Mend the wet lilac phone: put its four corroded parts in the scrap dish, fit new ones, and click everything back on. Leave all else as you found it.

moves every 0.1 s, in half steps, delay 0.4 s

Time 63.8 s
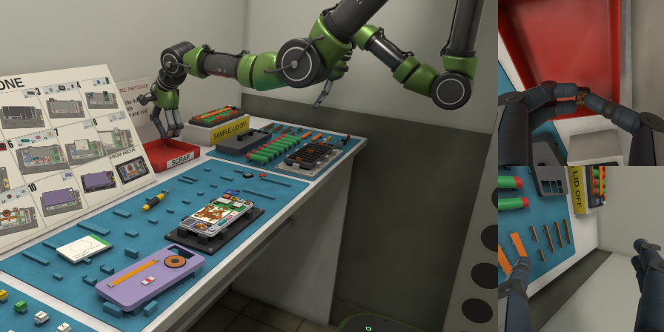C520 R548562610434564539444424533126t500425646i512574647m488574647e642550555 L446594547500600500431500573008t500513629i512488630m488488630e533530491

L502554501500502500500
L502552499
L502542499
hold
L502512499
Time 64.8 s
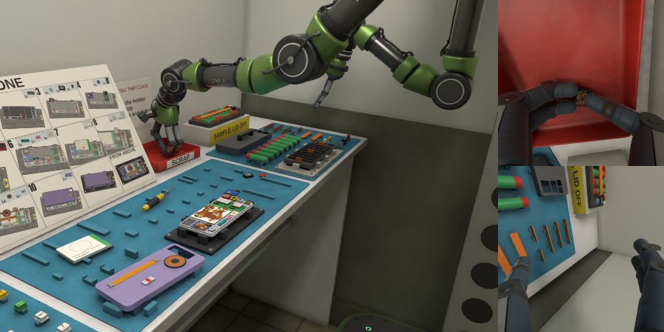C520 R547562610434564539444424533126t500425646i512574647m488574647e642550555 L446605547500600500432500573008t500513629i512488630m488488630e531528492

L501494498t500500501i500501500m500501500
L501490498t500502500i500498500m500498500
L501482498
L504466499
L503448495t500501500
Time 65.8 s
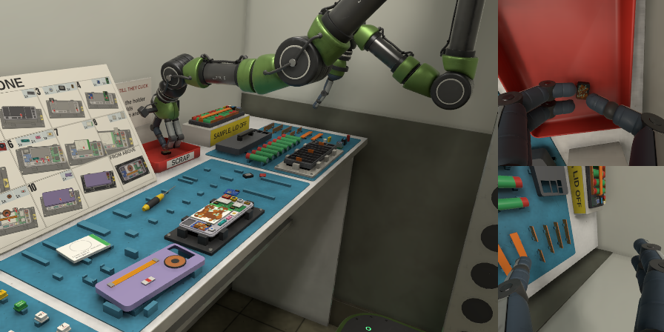C520 R547562610434564539444424533126t500425646i512574647m488574647e642550555 L446600547500600500432500573011t500515629i512486631m488486631e532529491

L552492340502488501500
L554498337501488504500
L554500337501488504500
L553500335501486504500
L554500337501486502500
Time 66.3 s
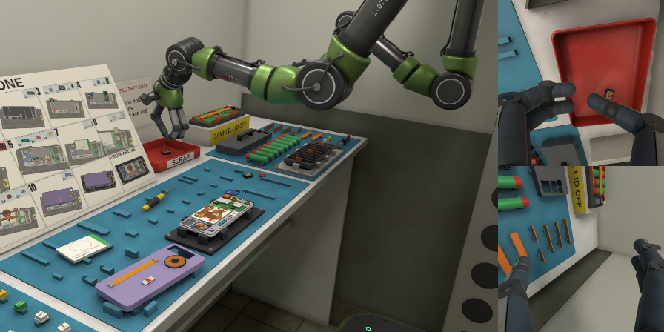C520 R548562610434564539444423533126t500425646i512574647m488574647e642550555 L452589528498600502428498569013t500516629i512486631m488486631e543538481

L554498337501486502500
L554500337501488502500
L552500338501488504500
L552500338503488503500
L552498338503486503500
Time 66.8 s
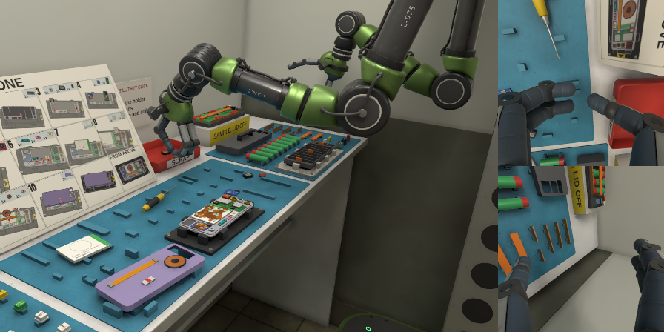C520 R547562610434564539444424533126t500425646i512574647m488574647e642550555 L462589496496600503422495562013t500516629i512486631m488486631e560547467

L554498337501486502500
L554500337501486502500
L552500338501488502500
L552504344501488502500
L547508356501488504500
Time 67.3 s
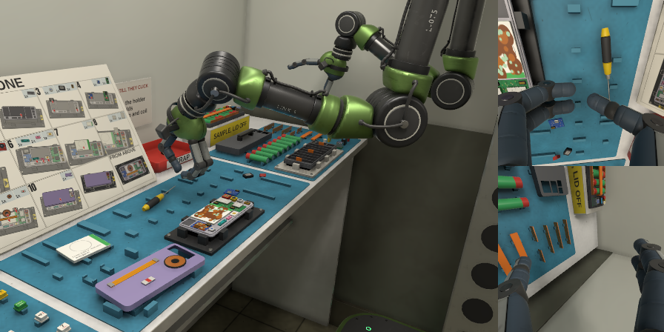C520 R547562610434564539444423533126t500425646i512574647m488574647e642550555 L471589465493600505417492555013t500516629i512486631m488486631e574549461

L536520392
L524528431
L513526465500498500500
L506518486
hold
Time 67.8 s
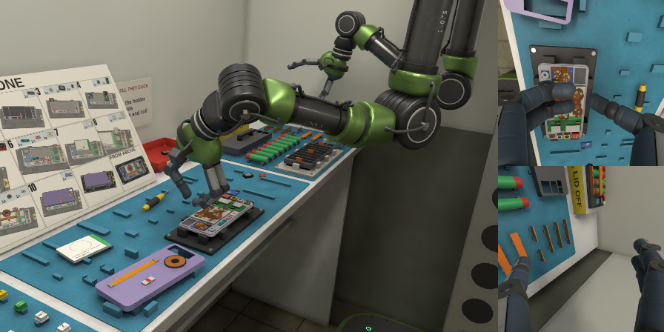C520 R547562610434564539444424533126t500425646i512574647m488574647e642550555 L481590435491599505413489548013t500516629i512486631m488486631e579550459

L503504497
hold
hold
hold
L501512502
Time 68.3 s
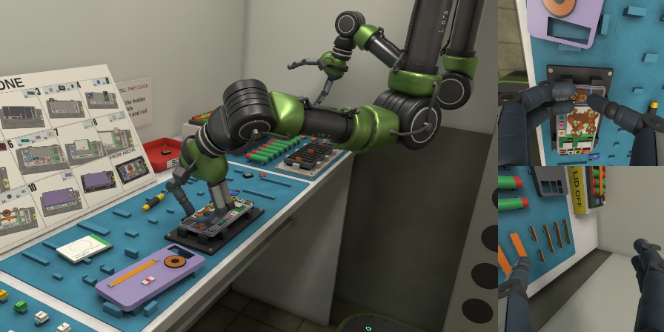C520 R547562610434564539444424533126t500425646i512574647m488574647e642550555 L483594429491599506412489547013t500516629i512486631m488486631e579550459

L497526505498498499500
L497532505
L499530504
L501520502
hold
hold
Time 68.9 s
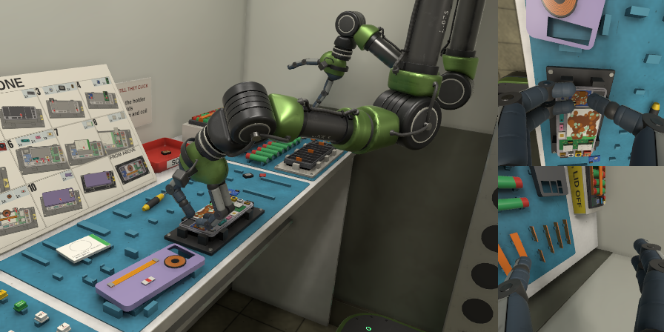C520 R547562610434564539444424533126t500425646i512574647m488574647e642550555 L483596429491599505412489547013t500516629i512486631m488486631e579550459

hold
hold
hold
Lm500498502
hold
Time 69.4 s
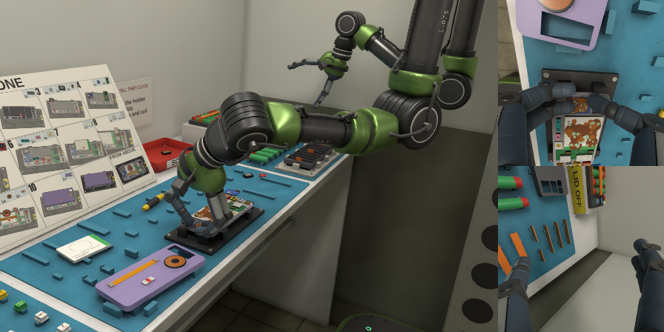C520 R547562610434564539444423533126t500425646i512574647m488574647e642550555 L482599429491600504412490546013t500516629i512486631m488486630e579550459

hold
Lt500498500i500503500m500500502
Lt500496500i500505500m500503501
Lt500496500i500505500m500504501
Lt500496501i500505500m500504501
Lt500496500i500505500m500504501
Lt500495500i500505500m500504501
Lt500495500m500499501
Lt500499499i500501499m500501499
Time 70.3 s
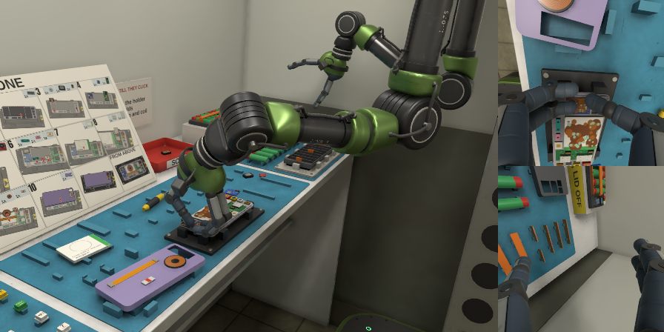C520 R547562610434564539444424533126t500425646i512574647m488574647e642550555 L482600429491600504412490546006t500512629i512489631m488490630e579550459

Lt500497497i500501498m500503498
L504498501t500496496i500502497m500505497
L502490501i500502498
L502472501t500495497i500502499m500506498
L502450501
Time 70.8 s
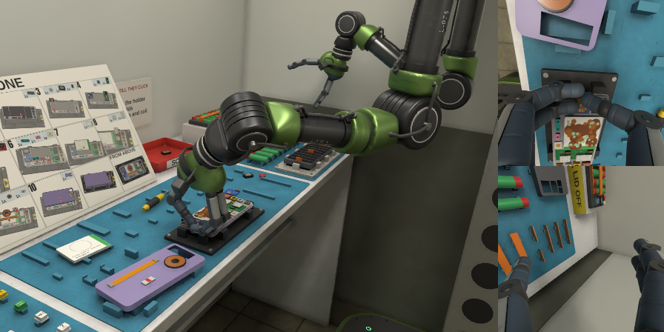C520 R547562610434564539444424533126t500425646i512574647m488574647e642550555 L482599429491600504412490546000t500508630i512495631m488491631e579550459

L499418513501502502500m500506497
L499394532500506500500
L491402571500512500500t500497499i500500501
L485432615500518500500t500498500m500505497
L479464647500524500500t500499500i500499501
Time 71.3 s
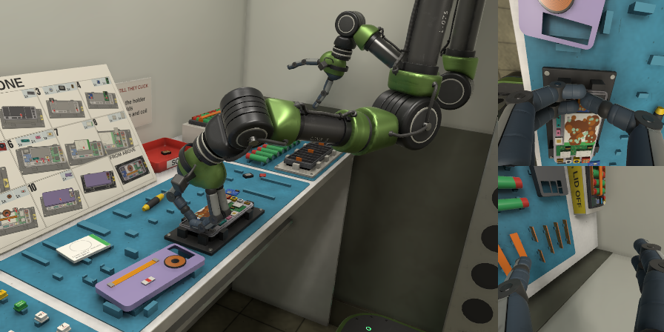C520 R547562610434564539444424533126t500425646i512574647m488574647e642550555 L482597429491600504412490546000t500508628i512497628m488491631e579550459

L476484665502528499500
L471494670502528499500t500497498
L465498672502528499500
L455500671502528499500t500496497i500501499m500505497
L447500667502526499500t500495497
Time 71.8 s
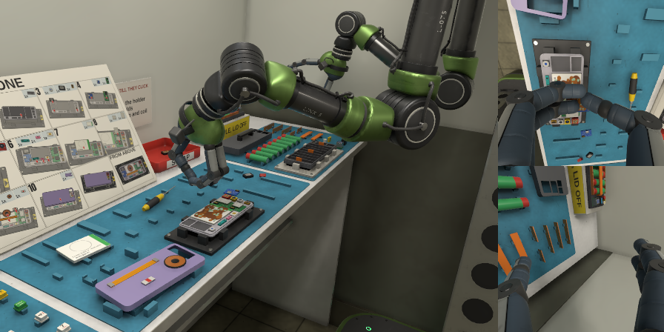C520 R547562610434564539444424533126t500425646i512574647m488574647e642550555 L480582444492600505416490553000t500508630i512497629m488492631e578550460

L438500663502526501500i500502499m500506497
L431500661502524501500m500506496
L422498657502524501500
L417498654501524502500t500494496m500507496
L412498652501524502500t500494497
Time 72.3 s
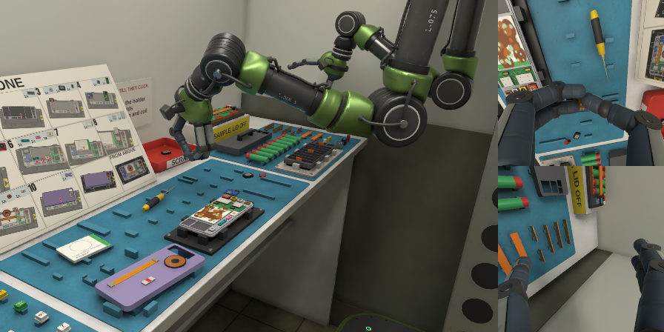C520 R547562610434564539444424533126t500425646i512574647m488574647e642550555 L472581476493600506427491568000t500508629i512497629m488492631e572549461

L409498648501522502500
L406498647502522501500
L406500645502522501500
L416524630502520501500
L432554606502516501500
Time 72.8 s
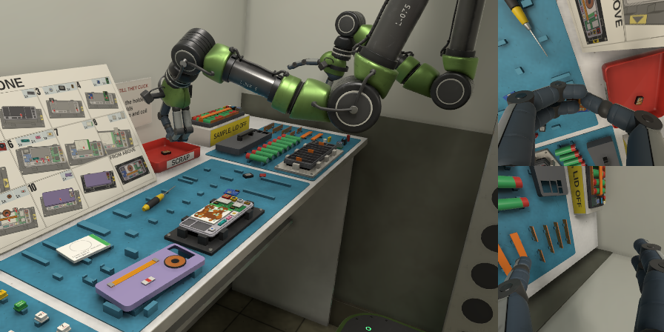C520 R547562610434564539444424533126t500425646i512574647m488574647e642550555 L457581507494600507439491579000t500508629i512498629m488492631e553545469

L455572569
L477570536
L491552511
L498534501
Lt500496497m500506497
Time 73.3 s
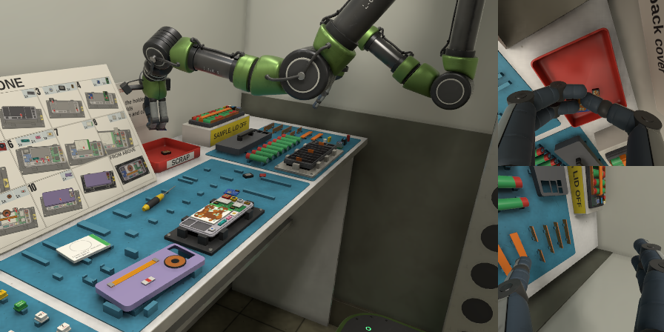C520 R547562610434564539444424533126t500425646i512574647m488574647e642550555 L440584533496600508451491587000t500508630i512497629m488492631e532532482

L501508498t500498499i500499501m500504498
hold
hold
hold
hold
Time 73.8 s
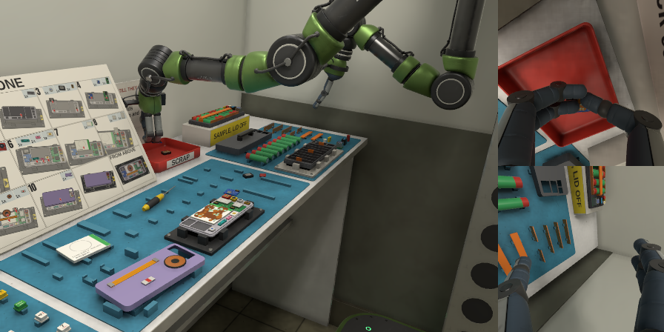C520 R547562610434564539444423533126t500425646i512574647m488574647e642550555 L437594538495599509453490587000t500508630i512497629m488492631e527528485

hold
hold
L504496499
hold
hold
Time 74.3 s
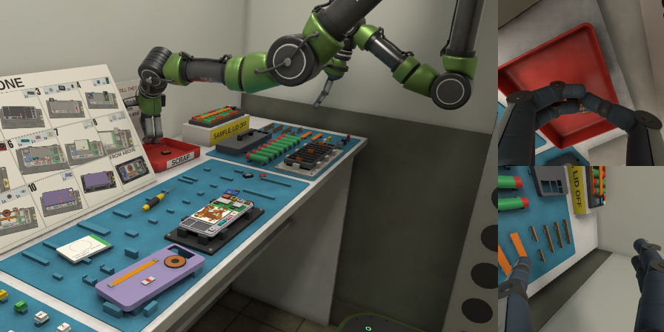C520 R547562610434564539444424533126t500425646i512574647m488574647e642550555 L437595538495599509452490587000t500509630i512497629m488492631e527528485

hold
L502512499
L500526500500502500500
L501542502
L501550504
L501548504
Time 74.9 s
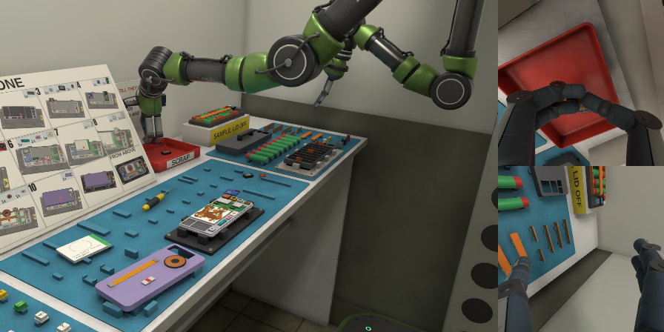C520 R547562610434564539444424533126t500425646i512574647m488574647e642550555 L437595538495599509452490587000t500509630i512497629m488492631e527528484

L501538504
L502524501
hold
hold
hold
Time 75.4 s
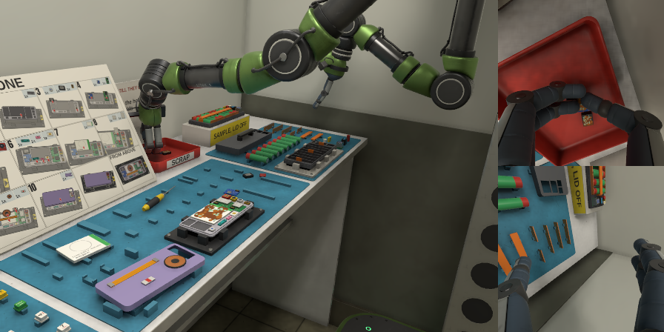C520 R547562610434564539444424533126t500425646i512574647m488574647e642550555 L437602539496599509453490588000t500509630i512497629m488492631e525525486

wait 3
Lt500498499m500502499
L502496499t500500501m500501500
L502492499t500502500i500498500m500498500
L502482499t500503500i500497500m500497500
L502464499t500506500i500492501m500494500
L503440497501504502500t500505500i500491501
L511414487499520502500
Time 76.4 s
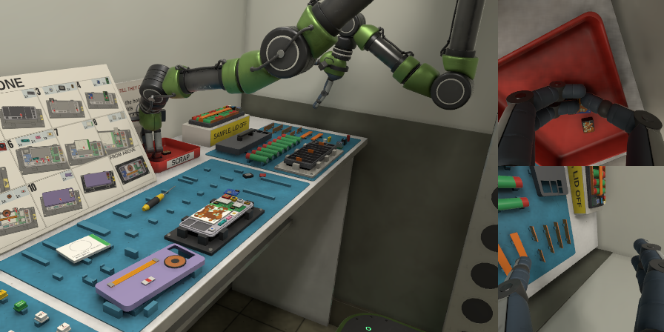C520 R547562610434564539444424533126t500425646i512574647m488574647e642550555 L437605539495599509453490588000t500508630i512497629m488492631e523524486

L523402471495544504500t500502499
L538420452493574506500
L552450435491600507500
L558478425491618511500
L561492422491628513500
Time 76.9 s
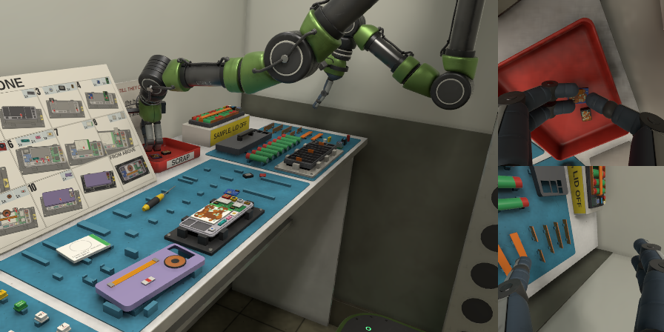C520 R547562610434564539444424533126t500425646i512574647m488574647e642550555 L437598539495599509455489589010t500514630i512488630m488486631e526527485

L563496422493628525500
L563498422494624537500
L566500425494618554500
L565500428492612567500
L565502428484608575500
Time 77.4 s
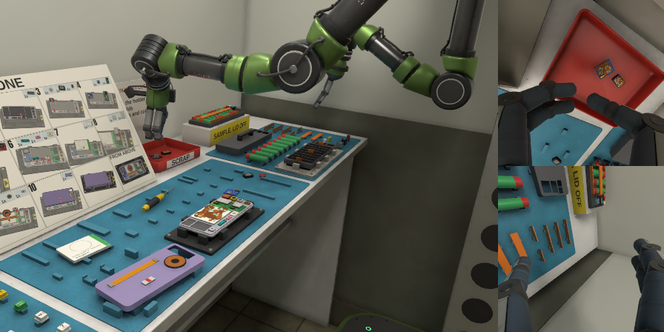C520 R547562610434564539444424533126t500425646i512574647m488574647e642550555 L446588527493600506516495599012t500515629i512486631m488486631e529530479

L565502430474604576500
L565502428460604572500
L566500425447602563500
L566498425436602551500
L566498423424602540500
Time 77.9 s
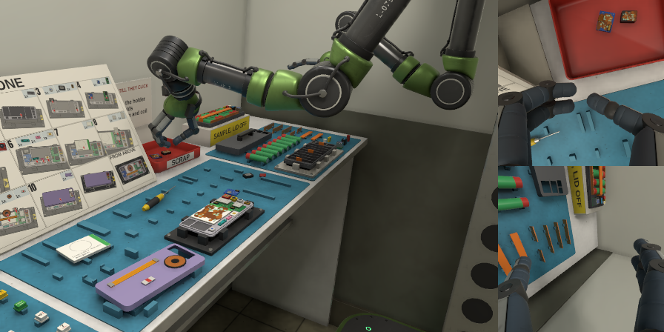C520 R547562610434564539444424533126t500425646i512574647m488574647e642550555 L456588513466593515579519559012t500515629i512486631m488486631e545541472

L564498424416602528500
L563498422412600519500
L561498422412602504500
L559498423412602491500
L554496427418602475500
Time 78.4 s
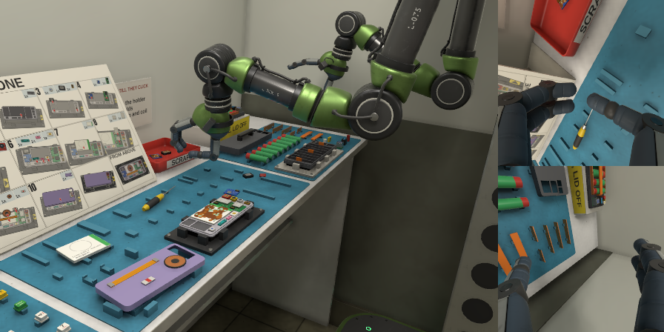C520 R547562610434564539444424533126t500425646i512574647m488574647e642550555 L468588499442579520578561487012t500515629i512486631m488486631e568548466

L553496429425602463500
L551496431434602450500
L549498432442604444500
L547500433453606443500
L546504435464602448500
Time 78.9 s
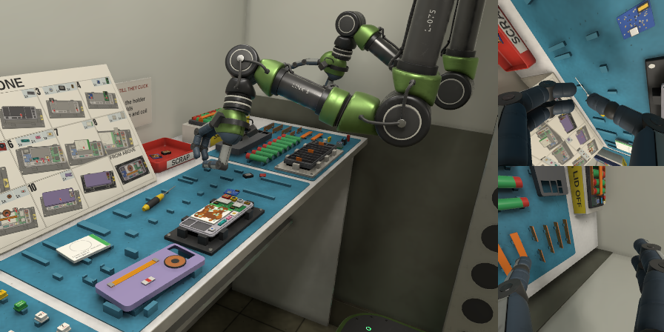C520 R548562610434564539444423533126t500425646i512574647m488574647e642550555 L479588484450586511540534415012t500515629i512486631m488486631e580550463

L537516448476580459500
L527528463487554475500
L517528479494530485500
L508522492
hold
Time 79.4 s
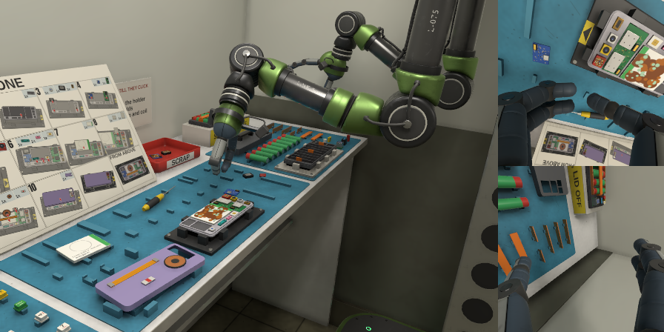C520 R547562610434564539444424533126t500425646i512574647m488574647e642550555 L489588471486599499477496403012t500515629i512486631m488486631e582550462

L504506499500502500500
hold
hold
hold
hold
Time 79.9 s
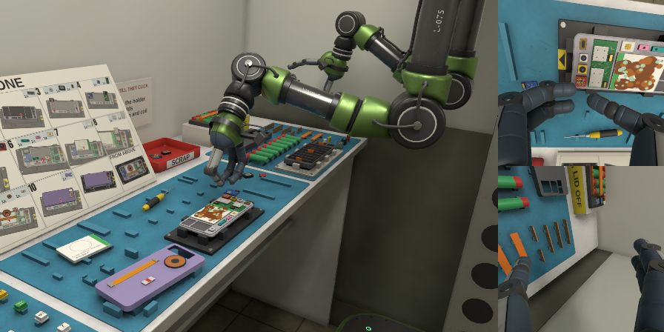C520 R547562610434564539444424533126t500425646i512574647m488574647e642550555 L493593466498600495453495412012t500515629i512486631m488486631e585550461

L502512499
L502526499
L502534499500498500500
L502532499
L502522499
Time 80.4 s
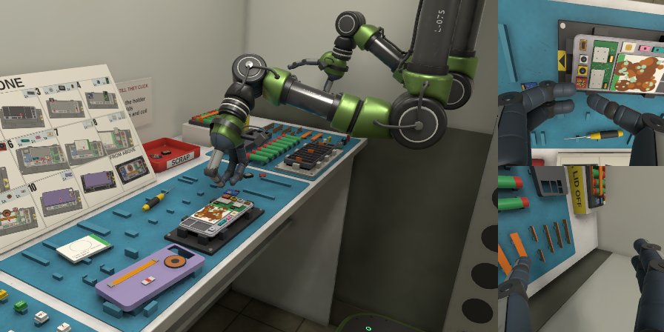C520 R547562610434564539444423533126t500425646i512574647m488574647e642550555 L493593466497600495453495412012t500515629i512486631m488486631e585550461

L502512499
hold
hold
Lt500496500i500504500m500505499
Li500505500
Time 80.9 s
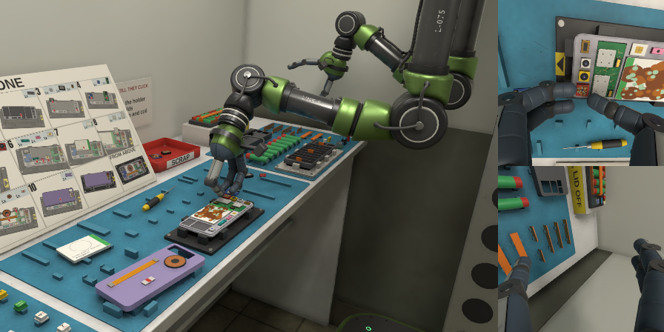C520 R547562610434564539444424533126t500425646i512574647m488574647e642550555 L493599466498600495454495412012t500515629i512486631m488486631e585550461

Lt500496501i500505500m500505500
Lt500496500i500502500m500505500
Lt500498500i500500499m500505500
Lt500499500i500502499m500500499
Lt500498498i500504498m500500499
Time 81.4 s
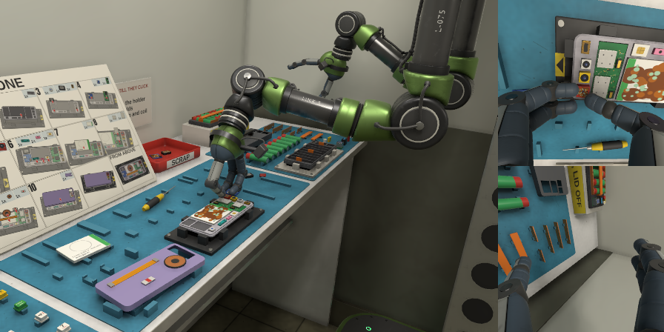C520 R547562610434564539444424533126t500425646i512574647m488574647e642550555 L493599466497600495454495412006t500512629i512489631m488490630e586550461

Lt500496497i500506497m500501498
Lt500495497m500503499
L502494499i500506497
L502486499
L502468499
L497448505500502500500i500507497
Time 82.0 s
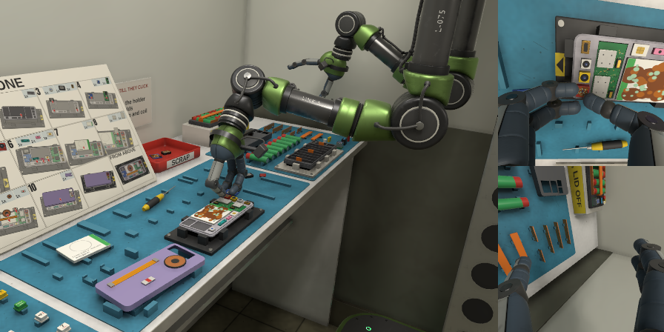C520 R547562610434564539444424533126t500425646i512574647m488574647e642550555 L493599466497600495454495412003t500511629i512489631m488493629e586550461

L478434527500510500500
L458432556500520500500
L432448590500532500500
L414468616502540499500
L403486629502544499500
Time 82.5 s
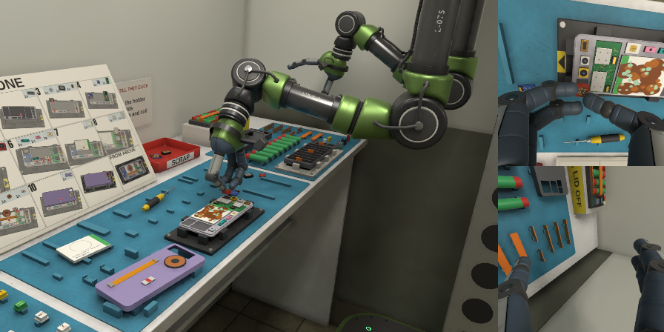C520 R547562610434564539444424533126t500425646i512574647m488574647e642550555 L493595466497600495453495412002t500511629i512488632m488496629e585550461

L401494634502546499500
L399496636500548500500
L399498636501548502500
L399498636502548501500
L399498636502548501500
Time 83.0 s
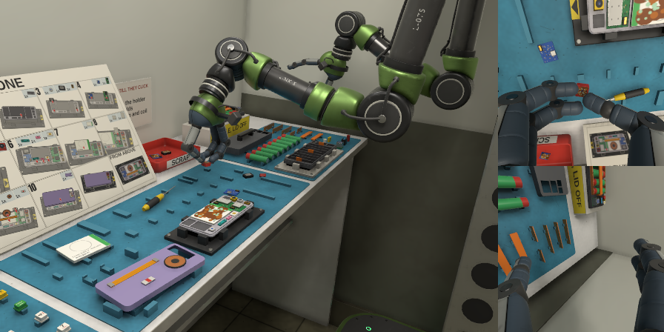C520 R547562610434564539444424533126t500425646i512574647m488574647e642550555 L480586482497600496437495422002t500511629i512488632m488496629e572549466

L397496637502548501500
L397498637501548502500
L402500632501546502500
L410506621502542501500
L434516591502532501500
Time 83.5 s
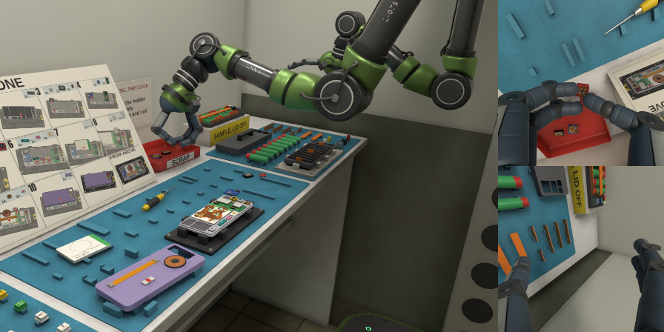C520 R547562610434564539444424533126t500425646i512574647m488574647e642550555 L459586511496600497414495449002t500511629i512488632m488496629e552543478

L458526558502520501500
L480526526i500508496
L492520508
L499510502501502502500
hold
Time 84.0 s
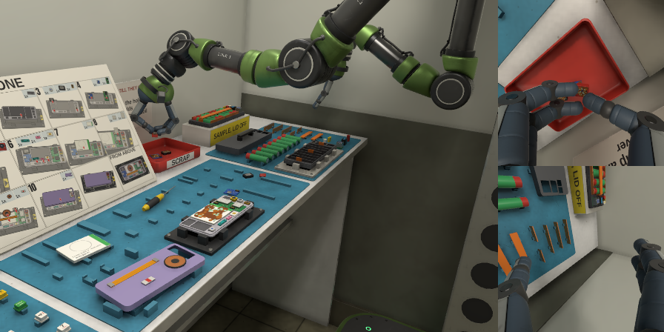C520 R547562610434564539444424533126t500425646i512574647m488574647e642550555 L442587533496600498404495473002t500511629i512488632m488496629e534530492

hold
hold
L501514498
L501528498
L501546498
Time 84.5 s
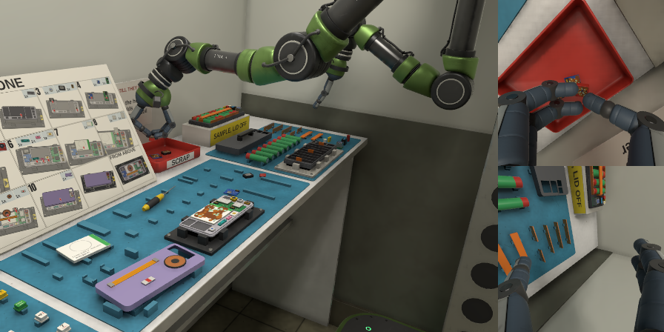C520 R548562610434564539444424533126t500425646i512574647m488574647e642550555 L439591537495600498403495477002t500511629i512488632m488496629e531527495

L500552500502500501500
L501550498
L501540498
L501526498
hold
L502504499500500500500
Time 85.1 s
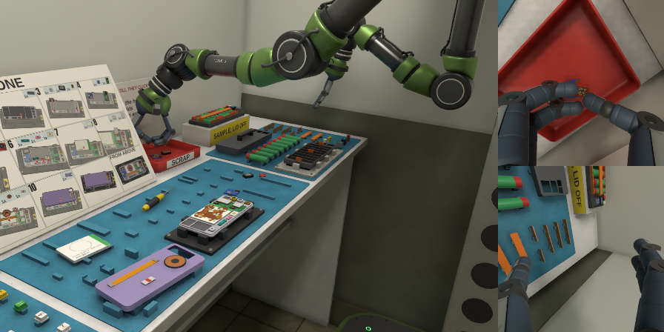C520 R547562610434564539444424533126t500425646i512574647m488574647e642550555 L439597537495600498403495477002t500511629i512488632m488496629e531526495

hold
hold
Lt500496499i500509495
Lt500497499i500507496
L501496498t500499499i500502499
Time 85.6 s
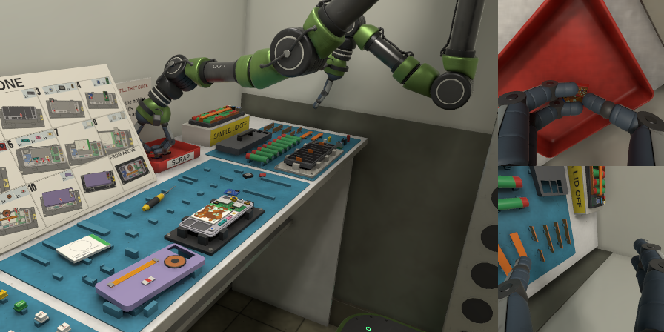C520 R547562610434564539444423533126t500425646i512574647m488574647e642550555 L439603537495600499403495477002t500511629i512488632m488496629e529525496

L501492498t500500499i500498500m500499500
L501472498t500502499i500497500m500498500
L502452499t500504499i500496500m500496500
L502438499t500503500m500493501
L504436499i500499499m500493501
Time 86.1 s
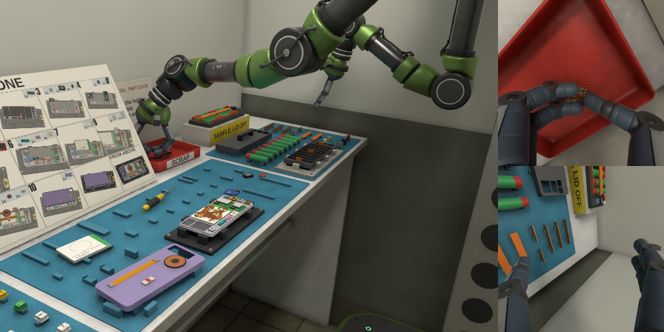C520 R547562610434564539444424533126t500425646i512574647m488574647e642550555 L439603537495600499403495477002t500511630i512489631m488496629e529525496

L504452499
Lm500497501
hold
L501494498
hold
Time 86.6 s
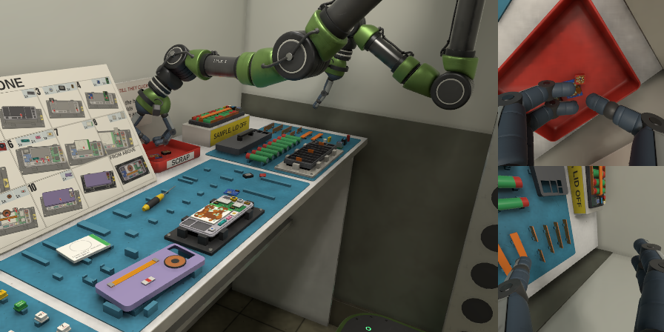C520 R547562610434564539444424533126t500425646i512574647m488574647e642550555 L439595537495600499403495477010t500514629i512485631m488489630e531527495

hold
Lt500501501m500499501
Lt500508507i500493506m500492506
Lt500526517i500475516m500474516
Lt500546517i500460517m500459517
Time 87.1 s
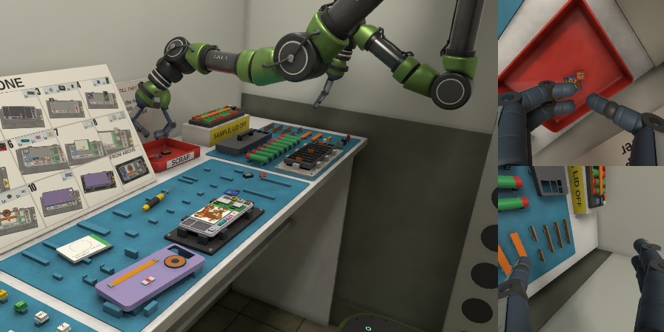C520 R547562610434564539444424533126t500425646i512574647m488574647e642550555 L439591537495600499403495477011t500515629i512486631m488487630e532527494

Lt500548509i500453509m500453509
L502498499
Lt500518497i500478498m500479498
Lt500508498i500490498m500490498
hold
L502496499t500496500i500504500m500504500
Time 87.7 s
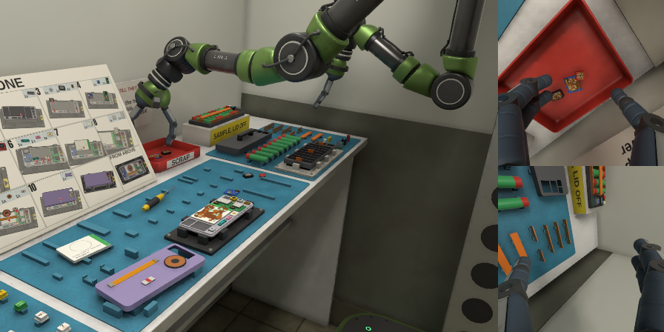C520 R547562610434564539444424533126t500425646i512574647m488574647e642550555 L439591537495600499403495477092t500557648i512448649m488447649e532527494

L505478496t500488500i500512500m500512500
L513460488500498500500i500512500
L542454459500490500500t500490499i500510499m500510499
L575462427502484499500t500490499i500510499m500510499
L602478398502476499500t500489500i500511500m500511500
